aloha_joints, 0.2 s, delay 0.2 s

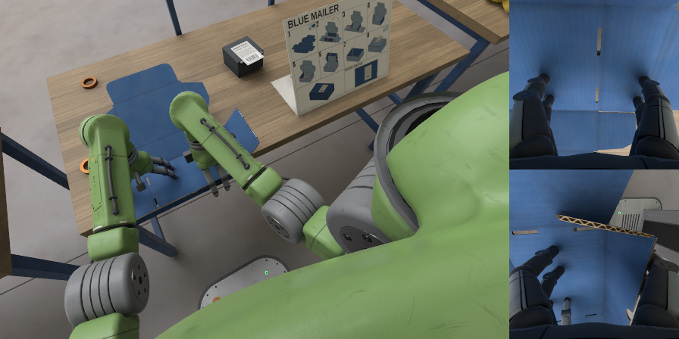R joints -17 -20 77 47 64 -148 -101, 428 -78 826, -15 1 -99, -99 0 15, 102, tips 18 -59 146, 18 59 146, -18 60 147, -18 -58 146. L joints -13 -13 77 35 43 -124 -35, 506 100 815, 1 0 -100, 1 100 0, 126, tips 18 74 147, 18 -74 147, -18 -74 147, -18 74 147. Torso joints 664. Base. Camera 81 -31 1492, 41 -22 -89, -48 -88 0
[-0.224, -0.221, 1.350, 0.616, 0.748, -2.157, -0.603, 1.00, 0.018, 0.074, 0.147, 0.018, -0.074, 0.147, -0.018, -0.074, 0.147, -0.018, 0.074, 0.147, -0.294, -0.350, 1.349, 0.823, 1.111, -2.590, -1.770, 0.81, 0.018, -0.059, 0.146, 0.018, 0.059, 0.146, -0.018, 0.060, 0.147, -0.018, -0.058, 0.146, 0.664, 0.000, 0.000, 0.000]

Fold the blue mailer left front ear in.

[-0.192, -0.316, 1.524, 0.651, 0.931, -2.392, -0.185, 0.80, 0.018, 0.059, 0.146, 0.018, -0.056, 0.147, -0.018, -0.056, 0.146, -0.018, 0.054, 0.146, -0.289, -0.314, 1.316, 0.776, 1.120, -2.589, -1.777, 0.83, 0.018, -0.062, 0.147, 0.018, 0.059, 0.146, -0.018, 0.058, 0.147, -0.018, -0.064, 0.147, 0.664, 0.000, 0.000, 0.000]
